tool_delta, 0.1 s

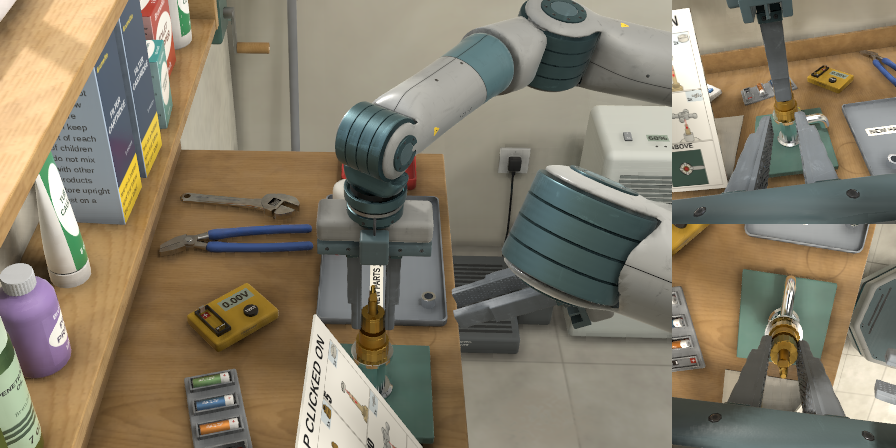R 38 787 800, 0 100 0, 100 0 -5, 29. L 149 765 794, -91 42 4, 4 0 100, 26. Base. Camera 1775, -1 62 78, 100 1 0

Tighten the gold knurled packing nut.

R500500500500500577471 L500500500 B500500500
